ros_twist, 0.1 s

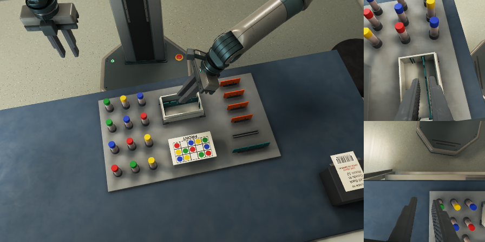R 464 -148 1053, 0 0 -100, 0 100 0, 28. L 536 183 873, 8 -50 -86, -99 -15 -1, 17. Base. Camera 1053 152 1791, -42 2 -91, 6 100 0

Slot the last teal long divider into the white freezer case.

right_twist: {linear: {x: 0.000, y: 0.000, z: 0.000}, angular: {x: 0.00, y: 0.00, z: 0.00}}
right_gripper: {position: 0.028}
left_twist: {linear: {x: 0.128, y: 0.146, z: 0.059}, angular: {x: 0.00, y: 0.00, z: 0.00}}
left_gripper: {position: 0.017}
cmd_vel: {linear: {x: 0.000, y: 0.000}, angular: {z: 0.00}}
